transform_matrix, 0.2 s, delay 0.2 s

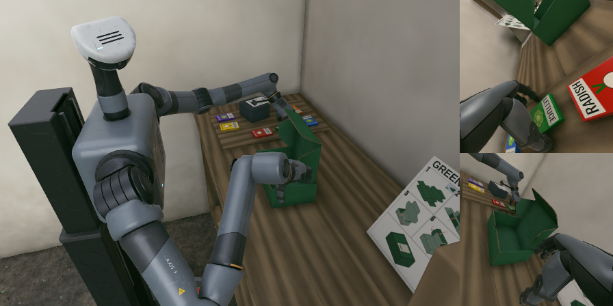R 485 -71 994, 13 13 -98, 69 70 18, 78, tips 17 -1 124, 28 94 125, 6 94 125, -17 95 121. L 660 507 851, 29 11 -95, -43 90 -3, 51, tips 17 -1 124, 28 -91 125, 6 -44 75, -13 -40 66. Base. Camera 249 -738 1613, 8 82 -57, 99 -15 -6
right matrix: -0.715 0.688 0.127 0.485 0.699 0.703 0.128 -0.071 -0.001 0.180 -0.984 0.994; gripper: 0.078; thumb: 0.017 -0.001 0.124; index: 0.028 0.094 0.125; middle: 0.006 0.094 0.125; ring: -0.017 0.095 0.121
left matrix: -0.855 -0.427 0.294 0.660 -0.414 0.904 0.108 0.507 -0.311 -0.029 -0.950 0.851; gripper: 0.051; thumb: 0.017 -0.001 0.124; index: 0.028 -0.091 0.125; middle: 0.006 -0.044 0.075; ring: -0.013 -0.040 0.066
base: 0.000 0.000 0.000

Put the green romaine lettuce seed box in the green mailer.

right matrix: -0.715 0.688 0.127 0.485 0.699 0.703 0.128 -0.072 -0.001 0.180 -0.984 0.994; index: 0.028 0.093 0.125; ring: -0.017 0.095 0.120
left matrix: -0.852 -0.435 0.292 0.660 -0.422 0.900 0.110 0.507 -0.310 -0.029 -0.950 0.850; gripper: 0.047; thumb: 0.017 -0.004 0.124; index: 0.028 -0.088 0.125; middle: 0.006 -0.044 0.074
